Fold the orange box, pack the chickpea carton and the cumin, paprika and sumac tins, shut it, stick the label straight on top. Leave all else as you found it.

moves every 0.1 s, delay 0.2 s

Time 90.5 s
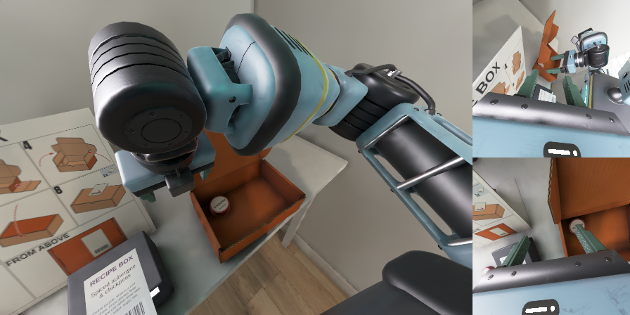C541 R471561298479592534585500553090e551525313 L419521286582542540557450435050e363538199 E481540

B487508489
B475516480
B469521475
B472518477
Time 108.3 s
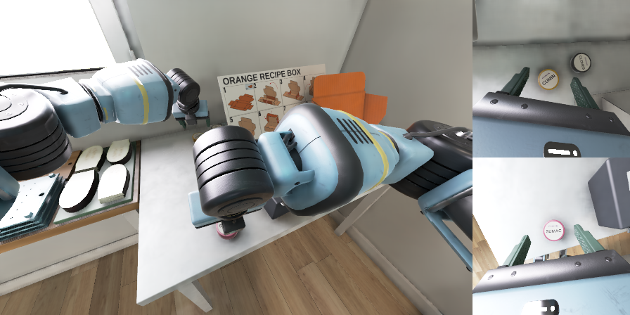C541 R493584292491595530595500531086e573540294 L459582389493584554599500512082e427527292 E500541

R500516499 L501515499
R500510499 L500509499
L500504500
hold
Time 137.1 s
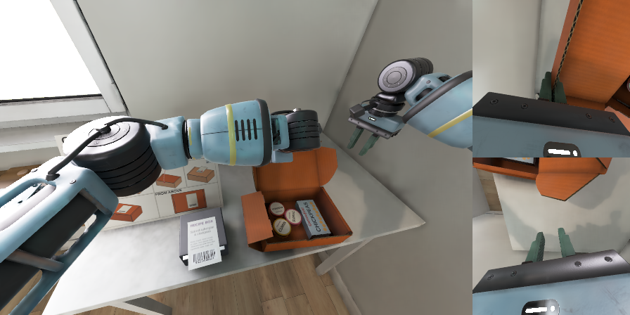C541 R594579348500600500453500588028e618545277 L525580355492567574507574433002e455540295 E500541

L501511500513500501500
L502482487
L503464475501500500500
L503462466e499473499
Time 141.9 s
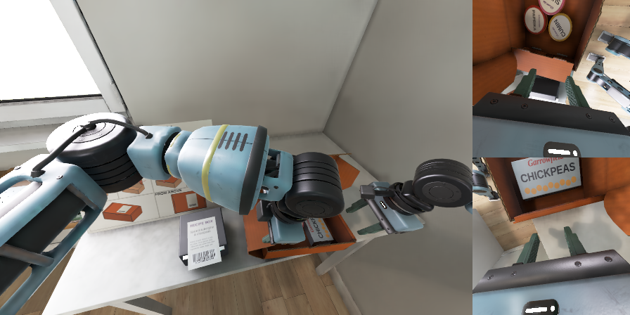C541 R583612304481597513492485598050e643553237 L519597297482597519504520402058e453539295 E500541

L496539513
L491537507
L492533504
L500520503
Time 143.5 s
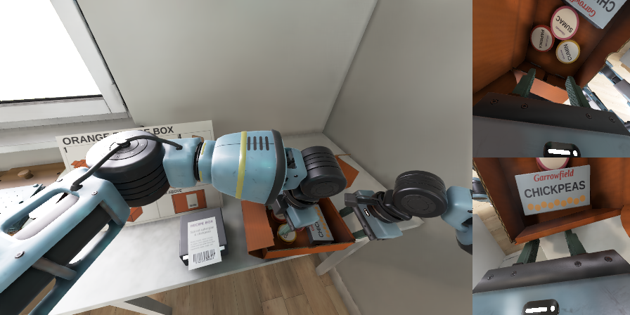C541 R578618304480597513493485599050e641556240 L528603303487599510530514405061e458545295 E500541

L496492488501484491500
L494493490500484491500
L493493492500484490514
L493495494501484490500
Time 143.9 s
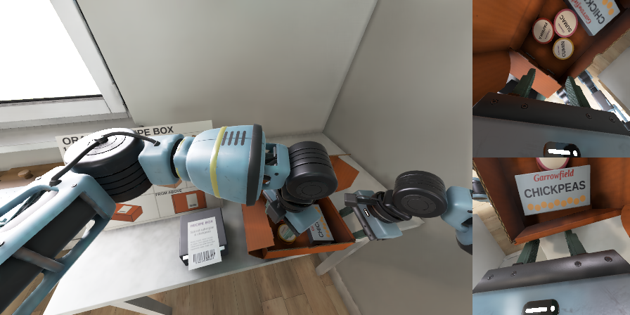C541 R578618304480597513493485599050e641556240 L526598297499600510554509416061e449545296 E500541

L493496496501484491500
L492497498500484491500e480503501
L490498499500485490500e476503501
L489499501501485490500
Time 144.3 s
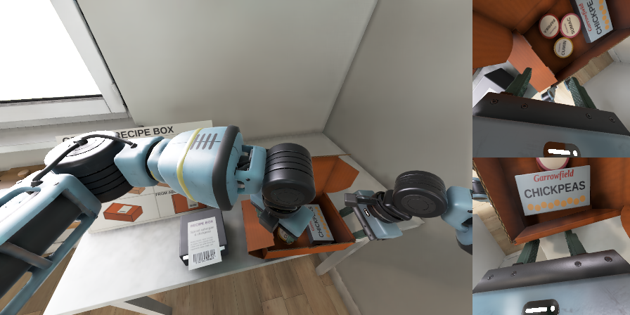C541 R578618304480597513493485599050e641556240 L523596295511599512573500432075e441547297 E500541

L489500502501484491500
L490500503500484491500
L490501504500484491505
L490501506501484490500
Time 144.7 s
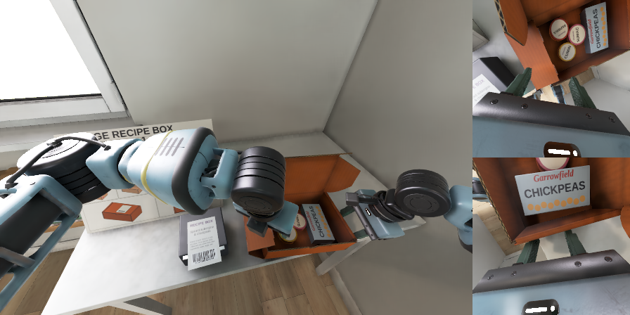C541 R578617303480597513493485599050e642556239 L518594295522596518587489451075e430548297 E500541

L490502506501484490500
L491503507501485491500
L493505508501485491500
L494505509501484491500
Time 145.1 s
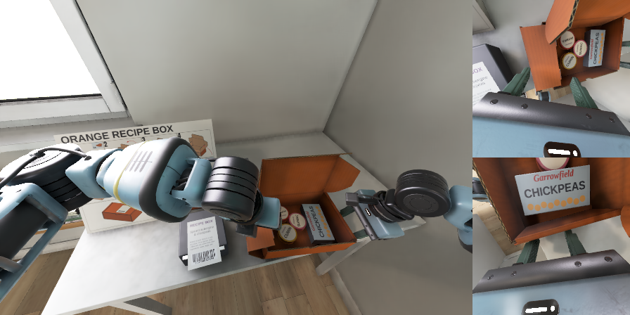C541 R578617303480597513493485599050e642556239 L514594297530592524593478471080e421553295 E500541

L493506510500484490500
L493506511500484490500
L494506510501485491500e489511494
L497503506501491495500
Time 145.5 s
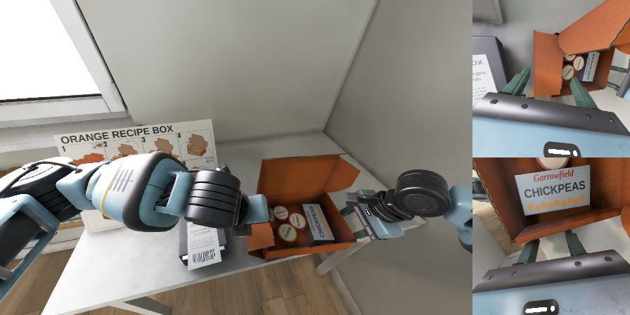C541 R578617303480597513493485599050e641556239 L511597301537587534593462496080e415559293 E500541

L499501502
hold
L500500500500500500500
hold
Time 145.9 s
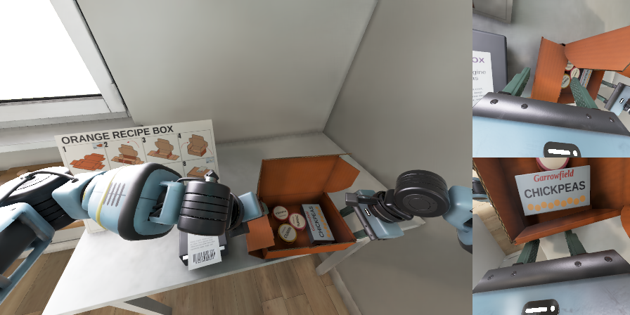C541 R578618303480597513493485599050e642556239 L509599304539583540589455509080e412563291 E500541

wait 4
L503514501500500498496
L507525502501500496500
L513518502501500494500
L519504502500500494492
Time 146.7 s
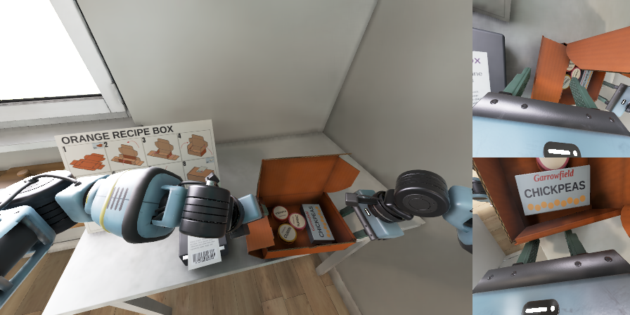C541 R578618303480597513493485599050e641556239 L510603304540582540588453509076e412565291 E500541

R500499500 L523500502500500498500
L523502502501500503495e528496508
L515506503502499510500e531489510
L505510503504497515495
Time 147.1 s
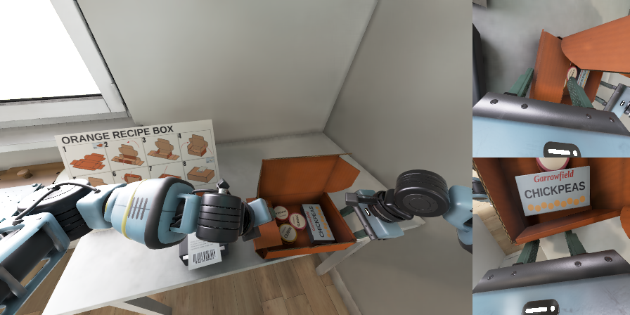C541 R578617303480597513493485599050e642556239 L517606305544580541585448509068e416570290 E500541

R500501500 L500513503506497517500
L498515503506497518494
L496515504506497518500
L495515505506498518490
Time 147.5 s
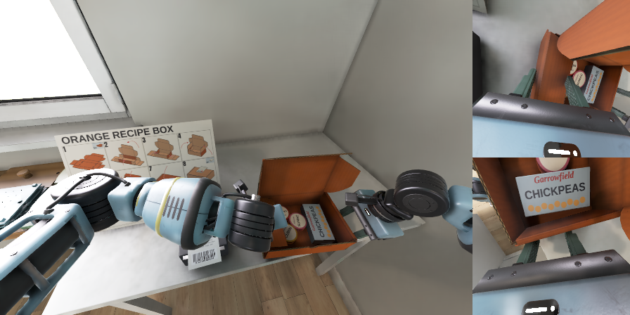C541 R578617303480597513493485599050e641556240 L521610306527585546593466509058e430566294 E500541

L492517505506499519500e526494500
L492514505506500517479e523494500
L492508504504500510500e511497500
L492504502
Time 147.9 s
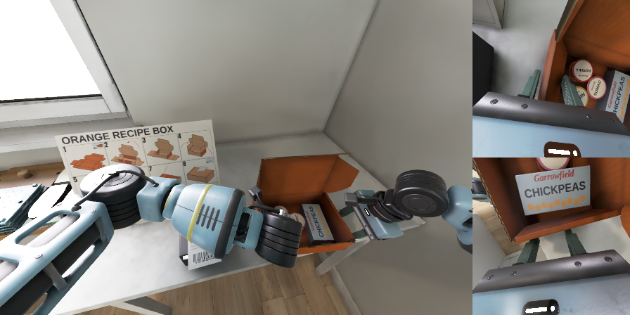C541 R578618303480597513493485599050e641556239 L519617308499583556599494510037e443564294 E500541

L495501502
hold
hold
L500500500500499500487
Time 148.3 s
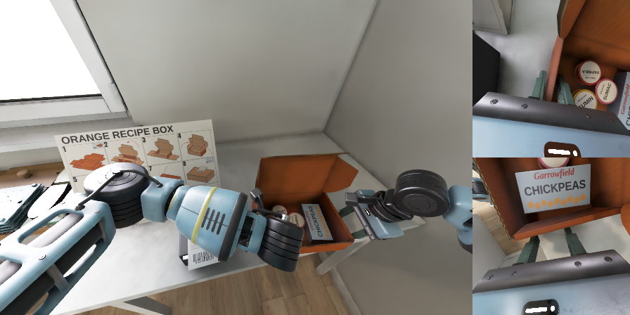C541 R578617303480597513493485599050e642556239 L516618309495582558600500510022e445563295 E500541

hold
hold
hold
hold
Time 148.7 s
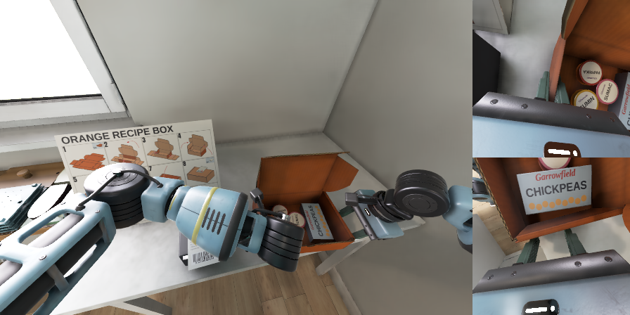C541 R578617303480597513493485599050e641556239 L516618309494582557599500510009e445563295 E500541

hold
L500508500
L500515500
L500518500
L500519500
L499518500500501501500
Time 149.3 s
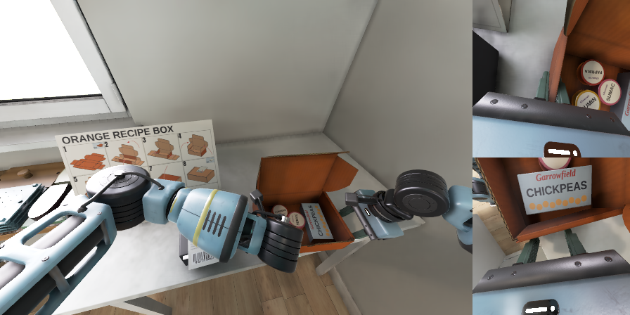C541 R578617304480597513493485599050e642556240 L516620310494582558599499511010e445565295 E500541

hold
hold
hold
L500517501502500500503
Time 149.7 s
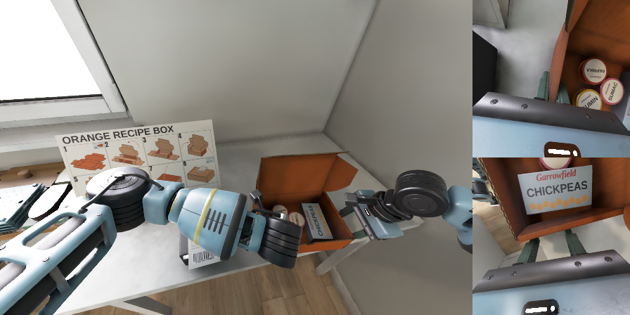C541 R578618304480597513493485599050e642556240 L516621309494584555599500510011e444566294 E500541

L500519501501500500500
hold
L499515502
L498507503e504499500
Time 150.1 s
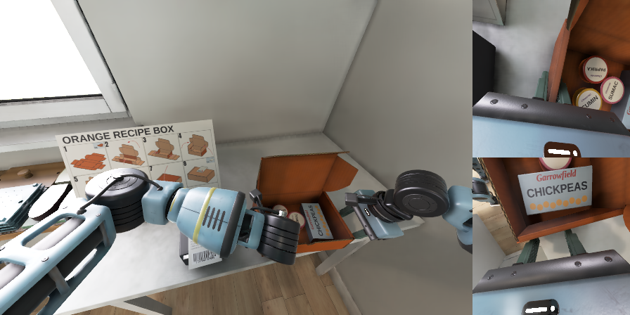C541 R578617304480597513493485599050e642556240 L517622309496586552599499510013e444566294 E500541

L498499503505500502495e504494501
L499497503
hold
hold
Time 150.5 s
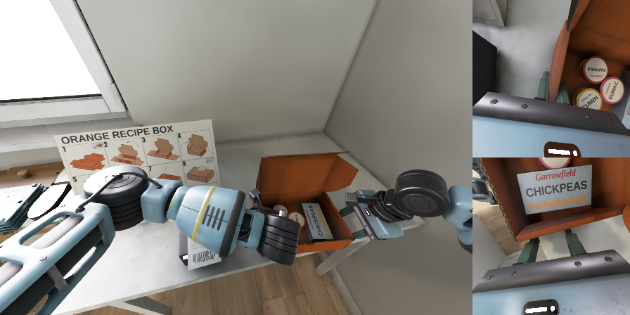C541 R578617303480597513493485599050e641556239 L516621308495585552599500510010e444565294 E500541

L500500501
L499500505
L499500510
L499501513501499500500
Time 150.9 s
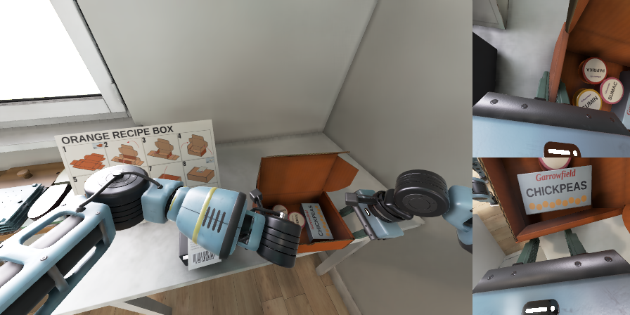C541 R578617303480597513493485599050e641556239 L516621309495584554600500510010e444565294 E500541

L499501512501499500524
L499501507
L499501503
hold
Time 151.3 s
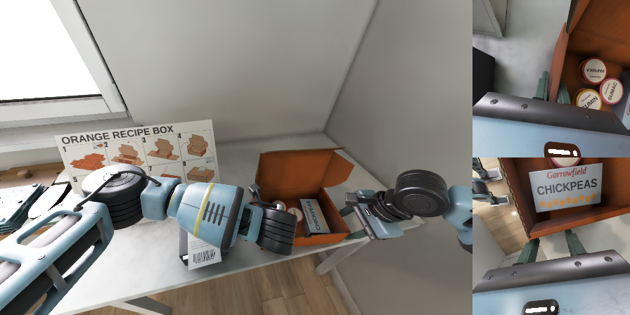C541 R578617303480597513493485599050e641556240 L516621314495584554599499510020e443564295 E500541

R502497501500500500478 L500498500
R512484503500499499500 L500479495
R523470505501498499500 L500458488500501501494e500478505
R527468506501495497500 L497449485499506503500e496469506
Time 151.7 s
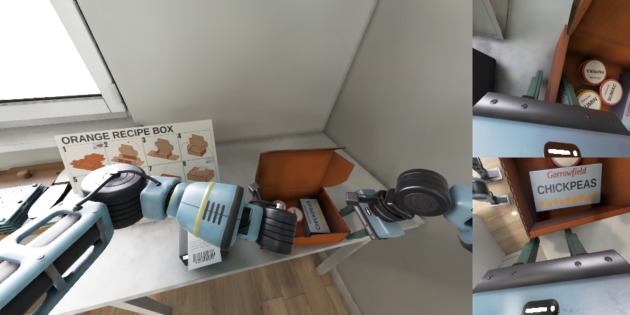C541 R579616304480597513493485599043e642556239 L516619313494584555599500511034e443564294 E500541

R525472508501493495500 L494453485498512505500e492462505
R522474512500492494500 L491469491497515506500e487462504
R520474514500492494500 L490485496496517507500e485474502
R515475518501491494500 L489493498496517507500e481486501
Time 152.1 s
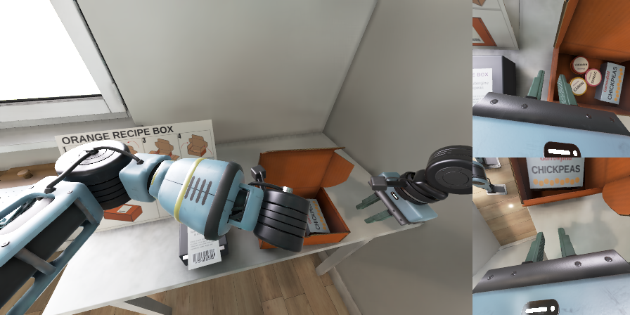C541 R590603307484598514484484597028e643551236 L514599308497584554600504498028e441552297 E500541

R511475524503490494500 L488493498497517506500
R504478528503490494500 L486494498497517507500
R499480530502491493500 L486494498497517507500
R497482531502491493500 L486494499497517507500
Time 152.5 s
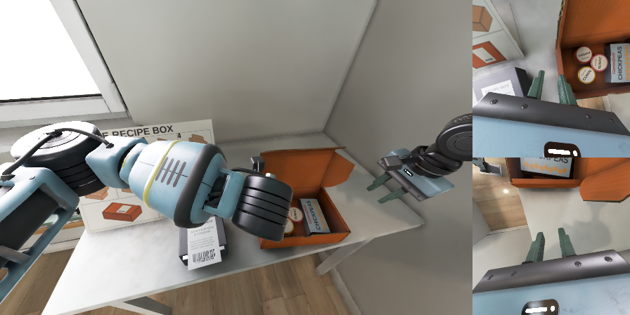C541 R596593315490599514471484594028e641550242 L510595306502586550596513475028e434543297 E500541

R495482531503492494500 L487494500496517506500
R493483531502495497500 L488494501496517506500
R491485531e482493529 L489494503497517507500
R490486531 L490494504497517507500e487496497
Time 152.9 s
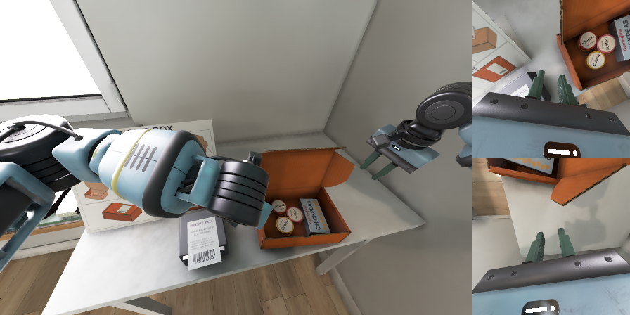C541 R595583330498599517456484588028e635550255 L503592306506590544582521447028e425539296 E500541

R490487529 L490494504497517506500e485500497
R493492517 L491495505497517506500e486498497
R497497505 L492494507497517507500
L493493508497518507500
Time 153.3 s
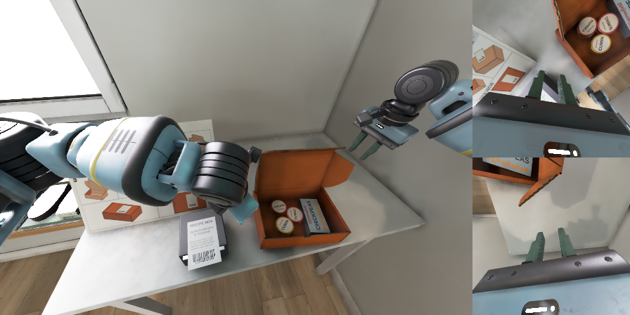C541 R590577343498599517455484588028e627548267 L498589307508592538563525427028e418538295 E500541

L493494509497517507500
L493494510497517507500
L494494511497517507500
L495494511497517507500
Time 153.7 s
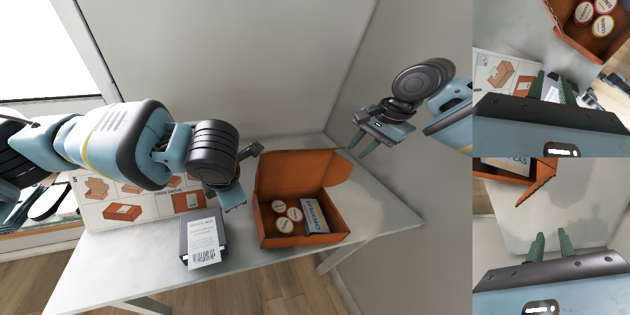C541 R590577343498598517455484588028e626547269 L495586311507595532539527412028e414536294 E500541

L495494511497517507500
L496494512497517506500
L497493515497518506500
L499490523497518507500
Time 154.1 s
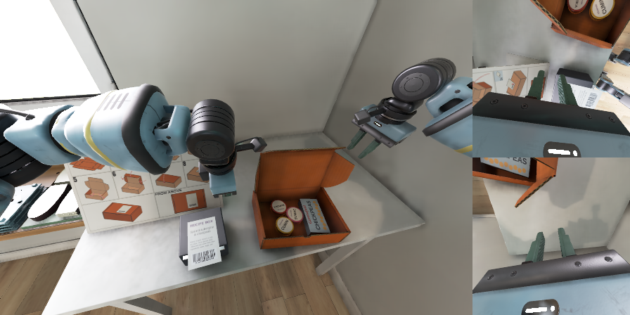C541 R590577343498598517455484588028e626548269 L493584316504597525512525404028e414534293 E500541

L501487532497517507500e515489503
L504486536497517507500
L505487534497516506500
L503492521499510504500
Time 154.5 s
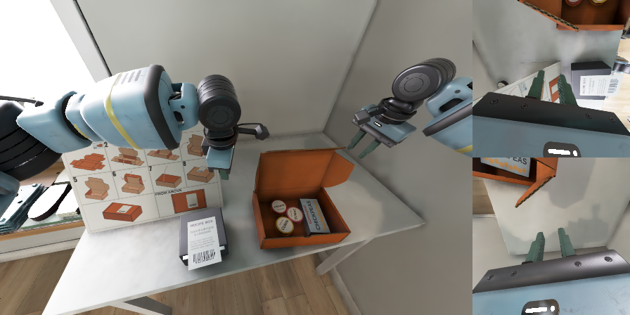C541 R590577343498598517455484588028e626548269 L492579327501598520484519403028e417531294 E500541

hold
hold
hold
R478500494501500499500 L524500500500501500500
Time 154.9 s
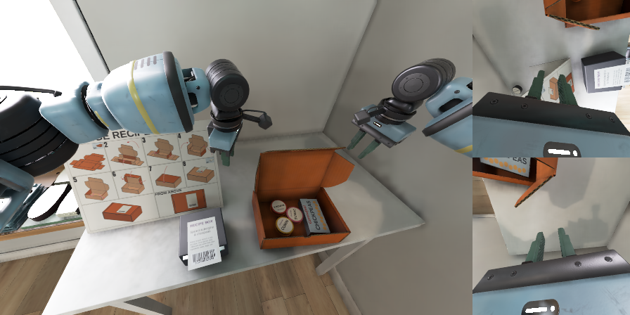C541 R590577343498598517455484588028e626548269 L494576335498598518471516406028e424529295 E500541

R457499489501500499506 L546500499501502500506
R459499488 L545499495
R470498490500501500511 L532498495501500500513e529496499
R476498492 L523498496e521496498
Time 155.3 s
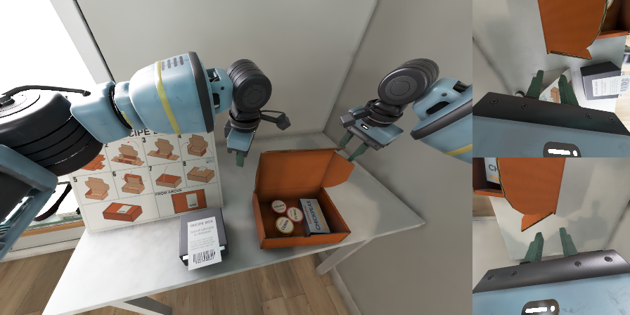C541 R578577340499598518455483588034e624548271 L506576334498598518469517406034e433530296 E500541

R481500492501500501500 L518500494e516499499
R491506478504500501500 L512507479503500500500e503501500
R499511463507500501500 L507511463507500500500e492497500
R503517461507500501500 L503517461508500500500
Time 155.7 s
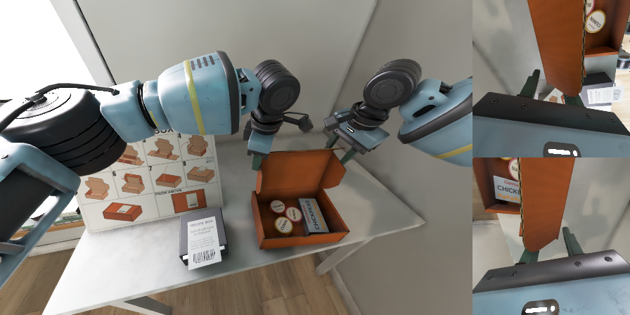C542 R569577335499598520455482588044e621549273 L515576331498598519470518406044e444529295 E500541

R502517472508500501500 L502517471508500500500
R501522481507500500500 L501522480507500500500
R501522486507500500500 L501522485507500500500
R501522489507500501500 L501521489507500501500
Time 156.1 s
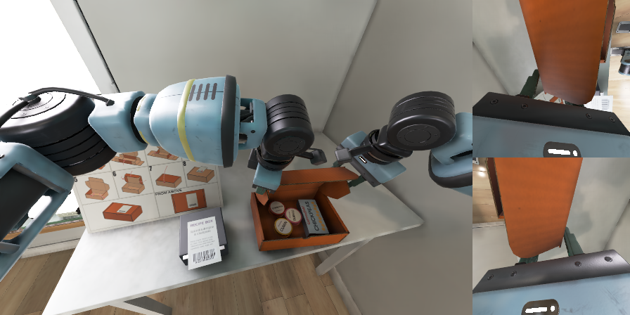C541 R570584321498595531456471585044e631552262 L517583317498595531470529409044e441529296 E500541

R501522491507500501500 L501521491507500501500
R502522495507500500500 L500521495508500500500
R503521497507500500500 L498520497507500500500
R502513499504500500500 L498512499504500501500e503502500
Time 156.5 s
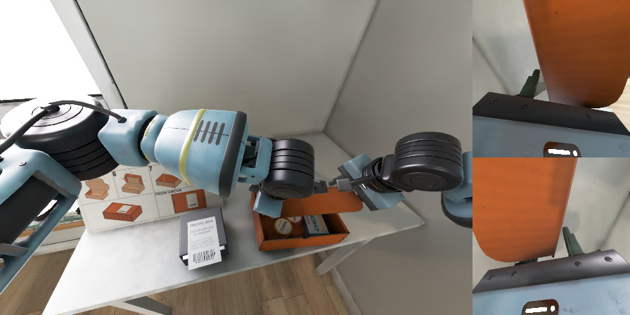C541 R571593316497591542456461581044e636555253 L517592312497591542469539413045e443532296 E500541

Le503496499
hold
hold
hold
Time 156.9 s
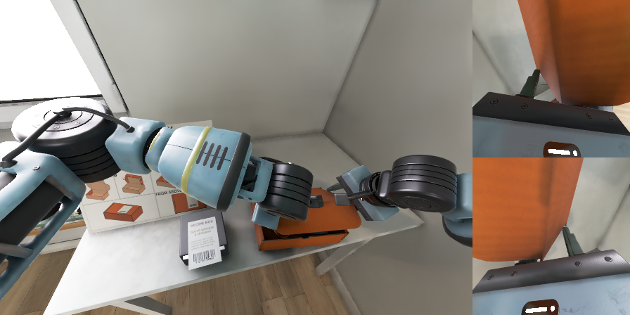C541 R571598316496588547456456578044e638557248 L517597312497588547469544416044e444533296 E500541

hold
L490487487496497498515
L481473474491493497500
L483463469491489496500
L495462470492487494500
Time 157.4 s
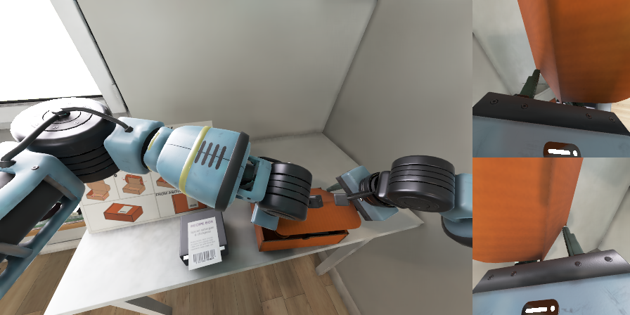C541 R571598316496588547456456579044e638557248 L515596309497589545471542414048e442533296 E500541

L516472478493485492500e510490498
L534486489494485491500e526497498
L547497496495486491500e537502497
L552502500497488492500
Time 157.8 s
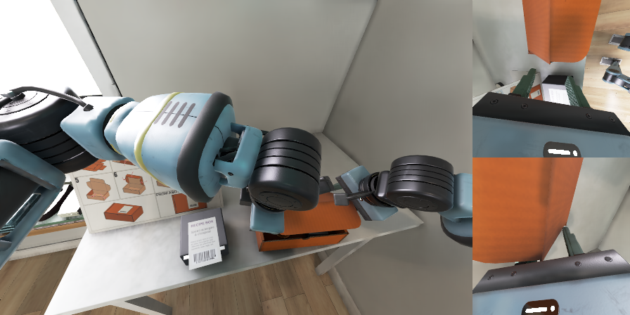C541 R571599316497588547456456579044e638557249 L514582298499594533491533406060e439528296 E500541

L552503503499494493500
L548508503500498494500
L531519499
R503500501499500500500 L514529495
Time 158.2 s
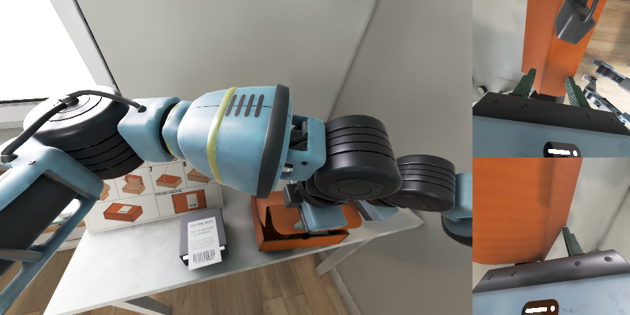C541 R571598316497588547456456579044e638557249 L532580297504596528510528404060e456529293 E500541

R513498507496500500500 L504522497e503517501
R521495516492501501500
R514497526489505502500 L500502500
R502499535487508502500
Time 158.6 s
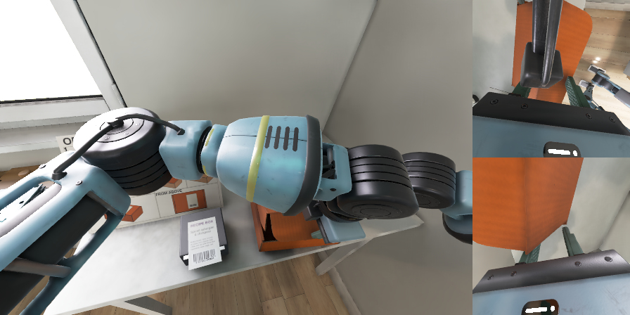C541 R572598316497589546456458579044e638556248 L544589296507596528512527405060e464536292 E500541

R494500538487510501500
R490500536487510501460
R481505527488509501460
R470509518489509501462
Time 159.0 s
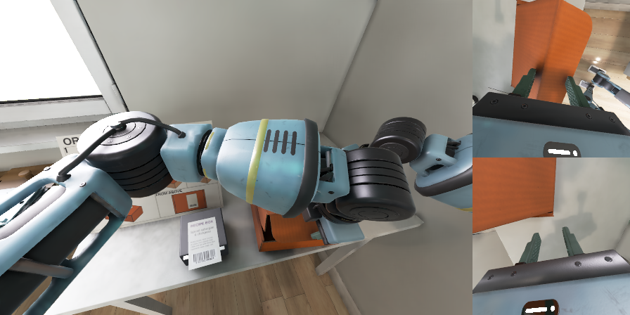C541 R576597331498596528466473590044e630558261 L544590296507596529512528405060e464537292 E500541

R461512508490509500500e465504532
R456514502491508499500e466504527
R454516499492507499500
R455517497492507500500
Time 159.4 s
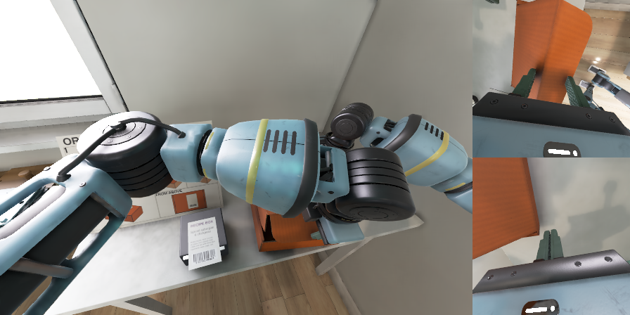C541 R564601339499600510479490597000e615560277 L544590296507596528512528405060e464537292 E500541

R463521490494505500500
R473525483496503500500 L500501501
R485518487 L500504503
R495506496500501500500 L499507507
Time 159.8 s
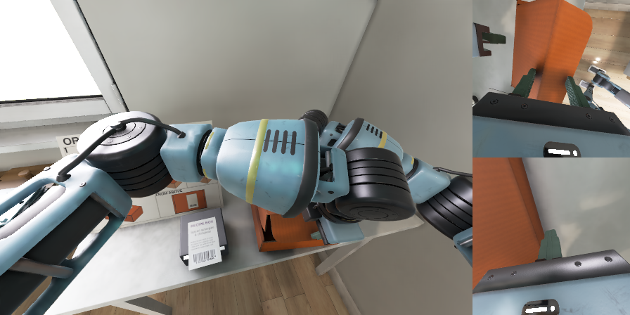C541 R545608337501600498489502599000e601564286 L544590296507596528512527405060e464537292 E500541

L499509510
L499509511
L499509511501500500500
L499510510502500500500
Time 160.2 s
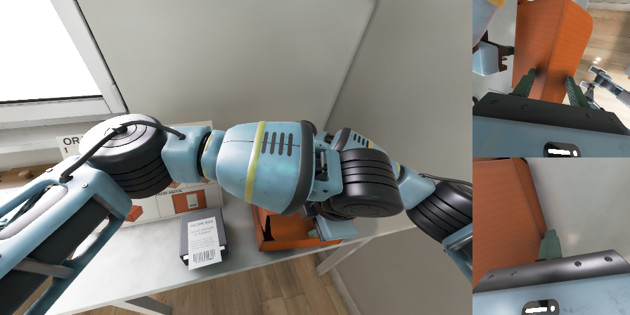C541 R541613334501600497491503600000e599567286 L544592299507596528512527405060e463538293 E500541

L499511509503500500500
L499512509504500500495
L499512505504500500500
L500512501505500500492
